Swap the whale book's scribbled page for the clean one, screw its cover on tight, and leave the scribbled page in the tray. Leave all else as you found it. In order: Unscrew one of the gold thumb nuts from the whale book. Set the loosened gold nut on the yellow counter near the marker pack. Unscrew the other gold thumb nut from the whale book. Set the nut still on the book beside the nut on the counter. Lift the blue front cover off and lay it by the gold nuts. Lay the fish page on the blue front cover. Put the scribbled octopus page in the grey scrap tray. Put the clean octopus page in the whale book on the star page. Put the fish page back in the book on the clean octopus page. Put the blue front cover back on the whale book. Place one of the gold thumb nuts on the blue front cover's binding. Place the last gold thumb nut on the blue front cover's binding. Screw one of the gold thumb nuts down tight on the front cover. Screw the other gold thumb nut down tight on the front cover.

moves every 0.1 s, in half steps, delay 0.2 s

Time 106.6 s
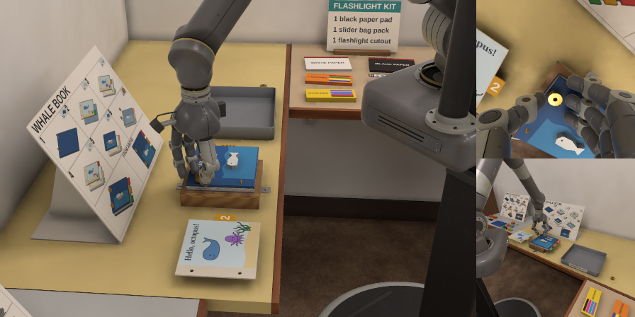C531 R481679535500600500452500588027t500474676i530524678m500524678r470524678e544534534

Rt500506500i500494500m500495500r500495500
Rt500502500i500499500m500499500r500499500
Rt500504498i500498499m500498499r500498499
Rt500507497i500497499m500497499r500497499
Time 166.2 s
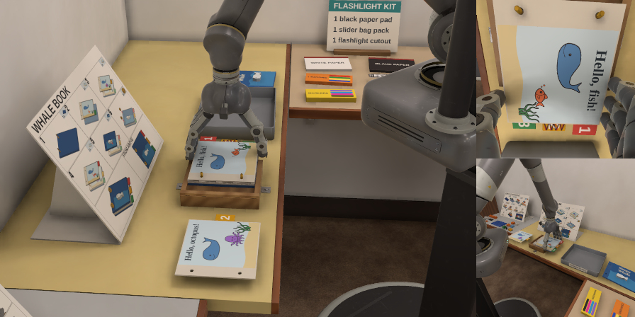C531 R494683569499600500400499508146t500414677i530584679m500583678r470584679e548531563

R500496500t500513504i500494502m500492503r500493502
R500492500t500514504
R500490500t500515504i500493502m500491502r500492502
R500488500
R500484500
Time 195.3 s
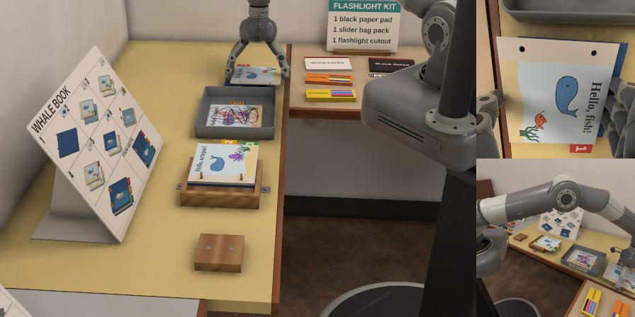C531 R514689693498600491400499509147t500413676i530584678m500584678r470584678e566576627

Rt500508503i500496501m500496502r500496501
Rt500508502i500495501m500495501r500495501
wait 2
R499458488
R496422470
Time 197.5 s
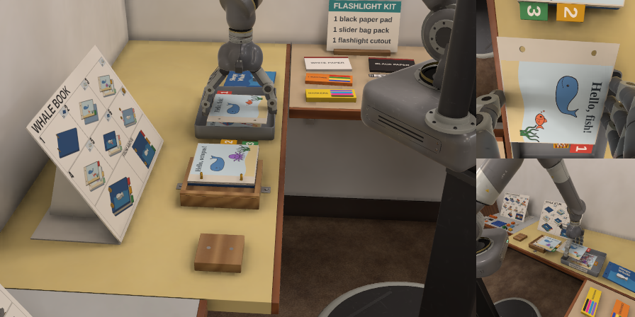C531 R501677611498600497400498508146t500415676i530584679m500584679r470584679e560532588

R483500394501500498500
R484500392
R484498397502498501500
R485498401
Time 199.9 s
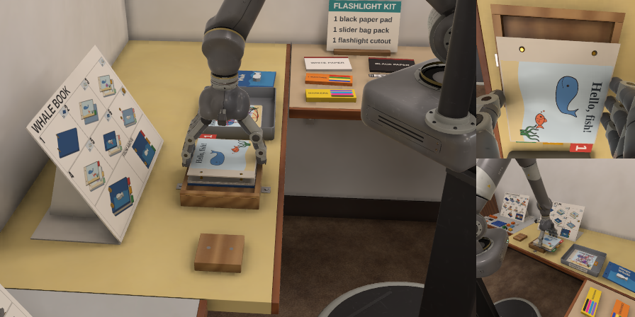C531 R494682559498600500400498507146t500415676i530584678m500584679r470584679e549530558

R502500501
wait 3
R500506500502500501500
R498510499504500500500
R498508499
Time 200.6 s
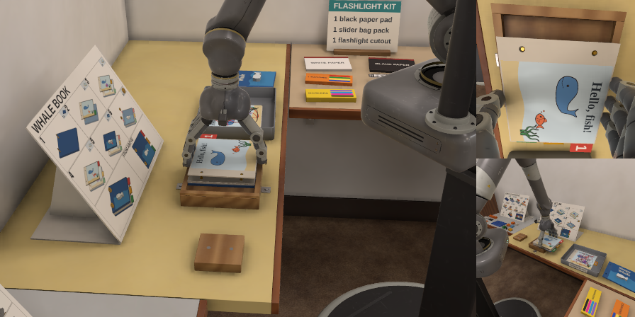C531 R494682559498600501400498507146t500415676i530584678m500584679r470584679e549530558

hold
hold
R502500501
R502500501
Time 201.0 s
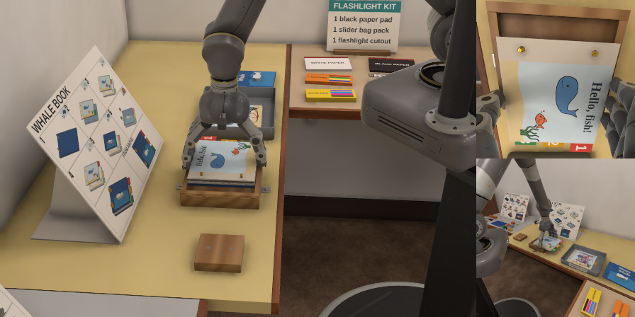C531 R494683559498600502400498507146t500415676i530584678m500584679r470584679e547531556

hold
hold
R501500503
hold
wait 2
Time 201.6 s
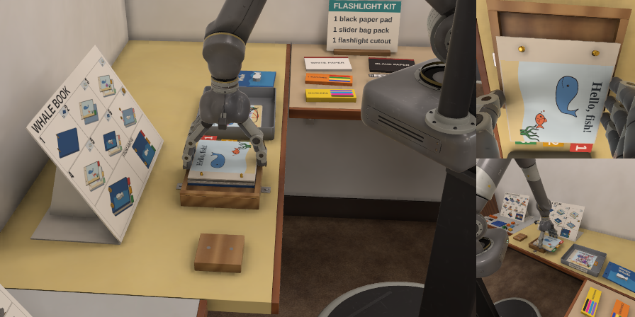C531 R494683559498600502400498507146t500415676i530584678m500584679r470584679e548530556

R500504500497498501500
R500508500t500505502i500497501m500497501r500497501
R500506500497500501500t500502500i500499500m500499500r500499500
R501506498t500499500i500501500m500501500r500501500
Rt500498500i500502500m500502500r500502500
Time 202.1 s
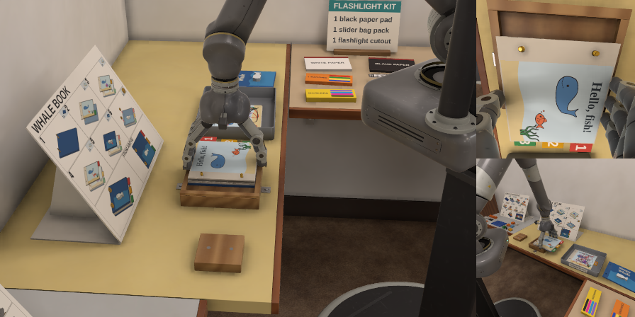C531 R494684559498600501400498507146t500414676i530584678m500584679r470584679e547531558

Rt500497500i500504500m500504500r500504500
Rt500497501i500504500m500504500r500504500
Rt500496500
Rt500497500
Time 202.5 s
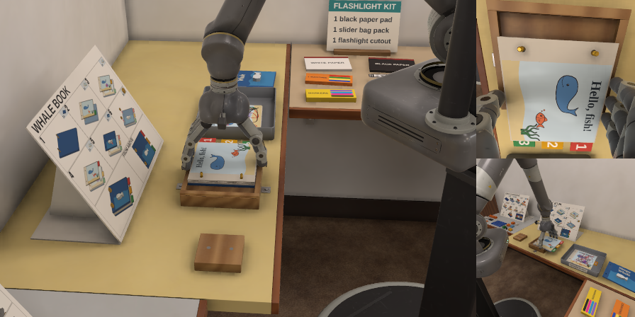C531 R494684559499600501400499507152t500412676i530588678m500587678r470587678e547531558

hold
R500502500t500500501
Rt500501501
hold
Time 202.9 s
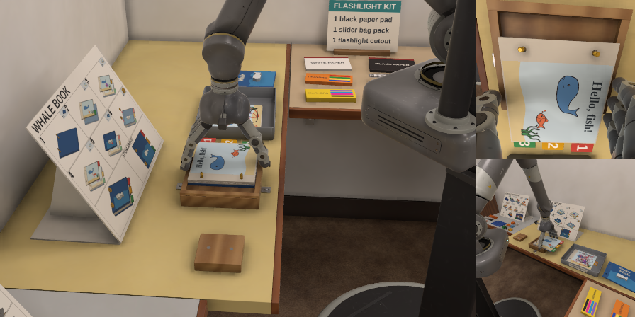C531 R494684559498600501400498507152t500407675i530590678m500590678r470589678e547531558

Rt500503501
Rt500504502
hold
R500496504t500503501
R502464525
R505438553
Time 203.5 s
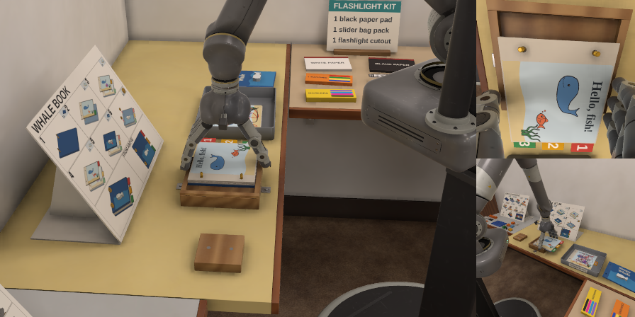C531 R494684559498600500400498507152t500407676i530590678m500590678r470589678e547531558

R511452588497502501500
R514484616t500499499
R513500628496500498500
R516502627496500498500
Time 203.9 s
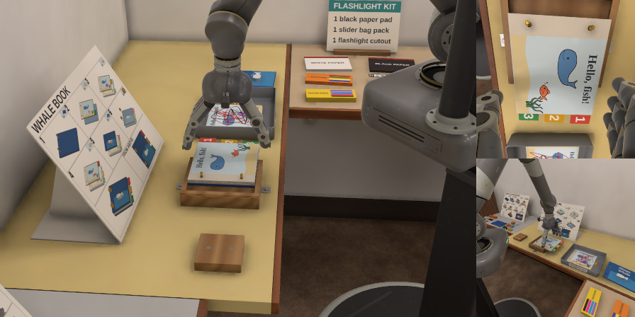C531 R495675570497600500400497507152t500409677i530590678m500590678r470589678e555526564

R516500627497502501500
R514500626497502501500
R516500627e513524560
R516500627498502499500e512526558
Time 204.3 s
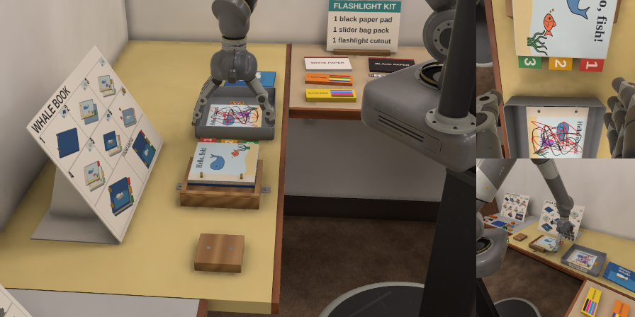C531 R498675599498600497400498508152t500409676i530590678m500590678r470589678e558529580

R514500626497502501500e513532560
R514500626497500501500
R516500627498500499500
R516500627498502499500
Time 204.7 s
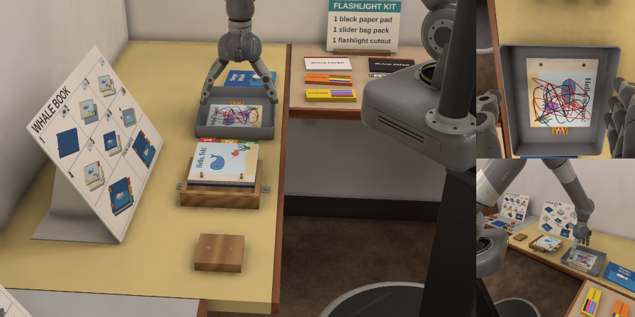C531 R502675631498600494400498508152t500408676i530590678m500590678r470589678e562538598

R514500626
R516500627499502502500
R516502627497502501500
R515506625
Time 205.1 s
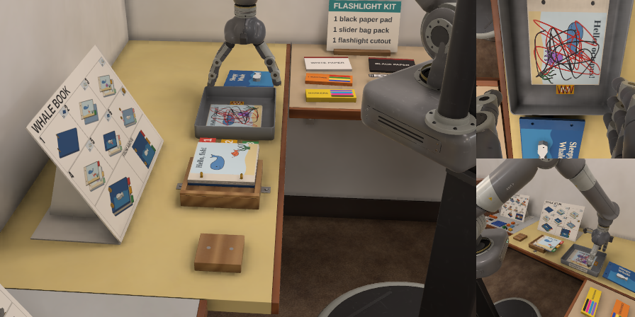C531 R505675656498600492400499509152t500408676i530590678m500590678r470589678e564546608

R513528615
R511548599
R508538561
R500514520501500503500
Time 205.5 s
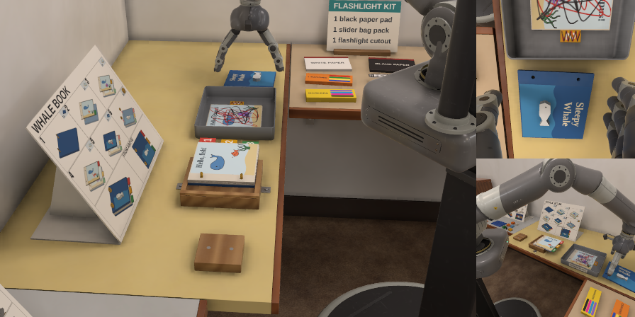C531 R508679686498600490400499510152t500408676i530590678m500590678r470589678e564570624

hold
R498498499
hold
hold
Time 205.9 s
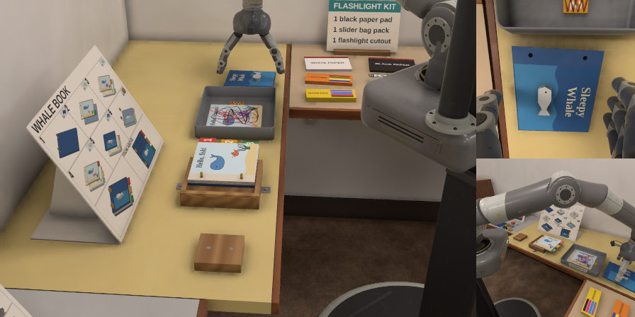C531 R509683691497599490400498510152t500408676i530590678m500589678r470589678e564573625

R499510506
R499524513
R498536510
R499538502
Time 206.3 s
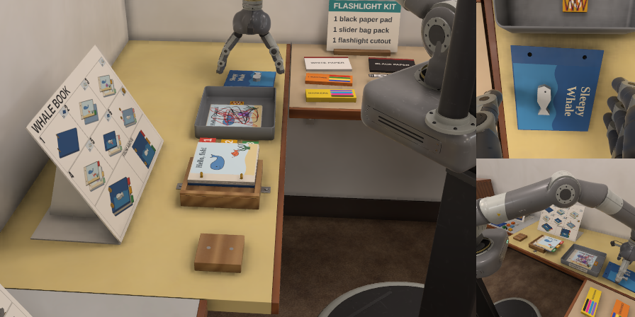C531 R509684692497600491400498510152t500408676i530590678m500589678r470589678e564576626

R501532498
R500522500
R499512502
R500504500
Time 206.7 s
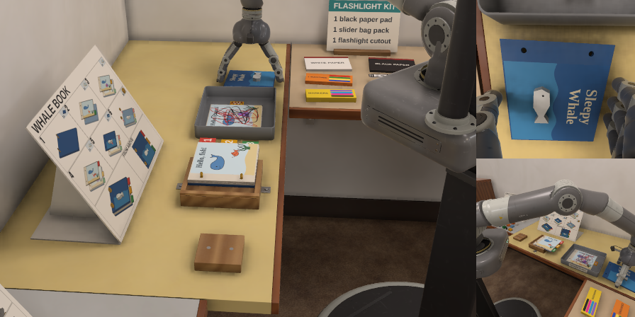C531 R508692693497600490400498510152t500408676i530590678m500589678r470589678e563581627

hold
hold
hold
Rt500505500i500495500m500495500r500496500
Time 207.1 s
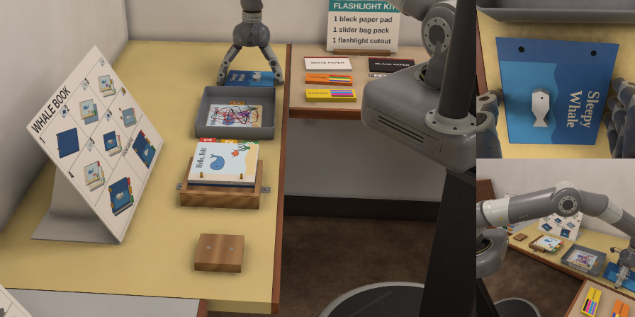C531 R508693693497600491400498510152t500408676i530590678m500589678r470589678e563582627

hold
Rt500505500i500496500m500496500r500496500
Rt500504500i500497500m500497500r500496500
Rt500502501i500499500m500499500r500500501
Rt500505503i500498501m500498501r500499501
Rt500509504i500497502m500497502r500497502
hold
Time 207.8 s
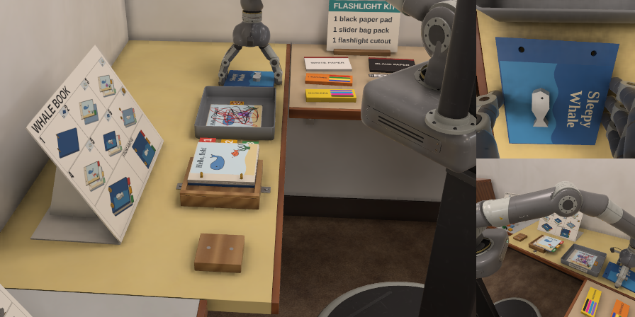C531 R508693693497600491400498510148t500413676i530584678m500584678r470585679e563581627

Rt500508502i500495501m500495501r500496501
hold
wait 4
R500456500
R499416493
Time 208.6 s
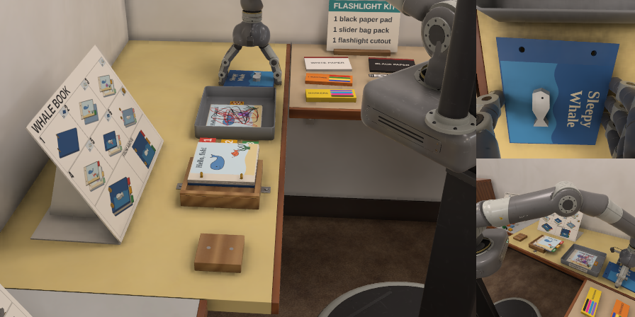C531 R508693693497600491400498510146t500414677i530584678m500584678r470584679e563581627

R496418463
R492452429501500498500
R488478407
R488492398503498499500
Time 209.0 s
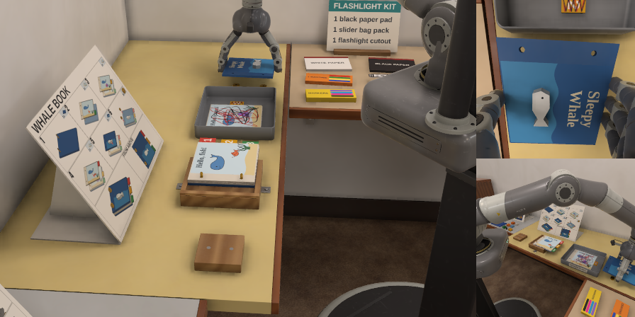C531 R508680689497600491401498510146t500414677i530584678m500584678r470584679e564570624

R488496398
R488498398
R488498398501500498500
R488498398503500499500
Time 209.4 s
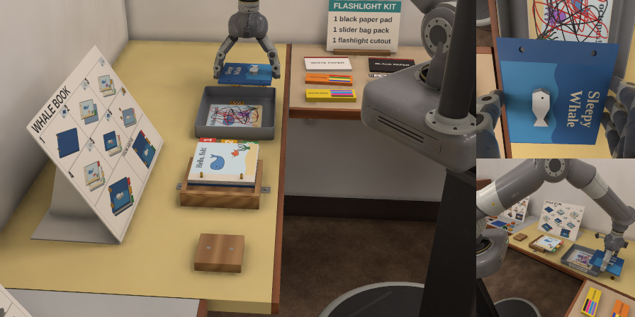C531 R506677668497600493400498509146t500414677i530584678m500584678r470584679e564552614

R488496398
R488498398
R488498398501498498500
R489498397503498499500
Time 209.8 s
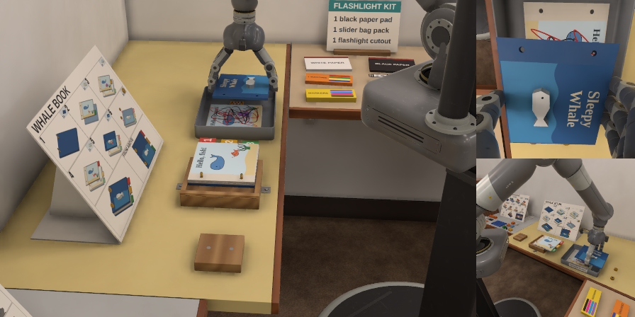C531 R503677645498600495400498509146t500414677i530584678m500584678r470584679e562542603

R489498397
R490498399
R487498400501500498500
R488498398
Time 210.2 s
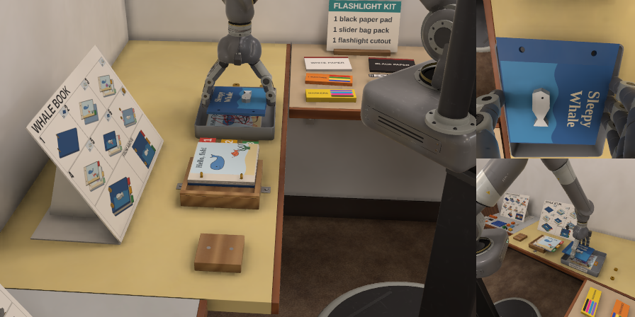C531 R501677622498600497400498509146t500414677i530584678m500584678r470584679e560534591

R489498397502498501500
R491498397
R488498398501498498500
R488498398501498498500
